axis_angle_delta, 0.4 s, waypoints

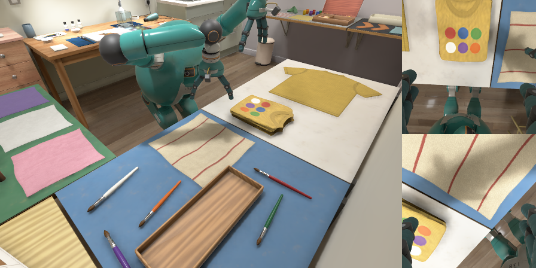R 459 -227 164, -5 11 -99, -82 -57 -2, 126, tips 0 -75 146, 12 74 147, -12 74 147. L 489 -25 318, 0 0 -100, 0 -100 0, 126, tips 0 75 145, 12 -74 147, -12 -74 147. Base. Camera 943 -801 576, -53 57 -63, 73 68 -1

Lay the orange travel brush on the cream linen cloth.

right position: 1.3 -1.2 0.4; rotation: -0.87 -0.50 0.01 6.7; thumb: 0.0 0.0 0.0; index: 0.0 0.0 0.0; middle: 0.0 0.0 0.0
left position: 0.0 0.0 0.0
base: 0.1 -0.1 0.0
